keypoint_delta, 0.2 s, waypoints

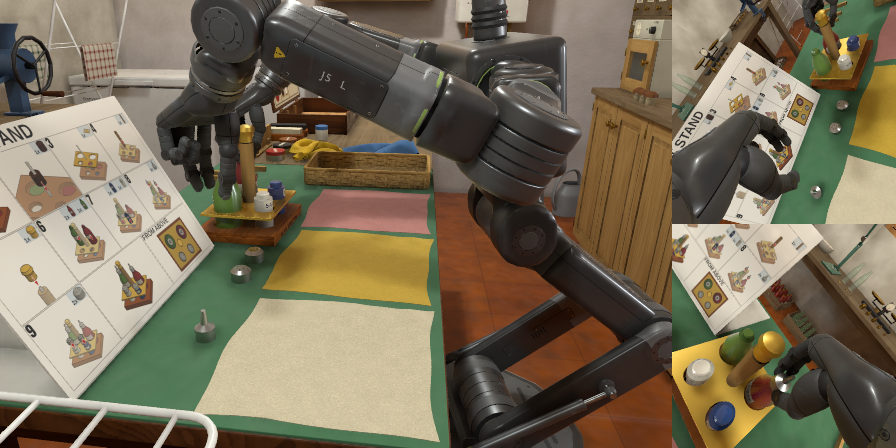R -185 251 1037, -3 100 -3, -95 -4 -31, 16, tips 14 29 124, 23 60 126, 5 60 124, -10 43 56, -22 42 51. L -153 193 642, 0 100 0, 66 0 -75, 36, tips 15 -21 124, 23 -72 126, 6 -72 125, -10 -40 66, -21 -39 60. Base. Camera 385, 0 36 93, 100 0 0

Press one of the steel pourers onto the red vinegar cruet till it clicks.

R500506500486500496514501505t503524492i498485494m500491496r500500500l501499501 L500500500t500500500i500500500m500499500r500500500l501500499 B500500500
